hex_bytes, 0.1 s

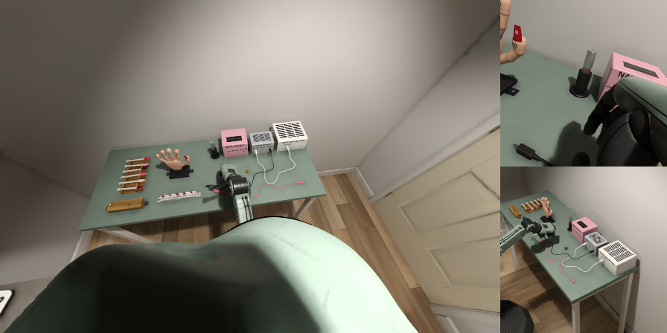R -151 771 436, -35 93 9, -7 -12 99, 14, tips 22 33 129, 23 80 130, 8 53 89, -13 48 80. Base. Head 25 56. Camera 834, 0 83 56, 100 0 0

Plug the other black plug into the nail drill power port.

8527BD85681286189BDFB800800800800800800800800800800800800800800800800800
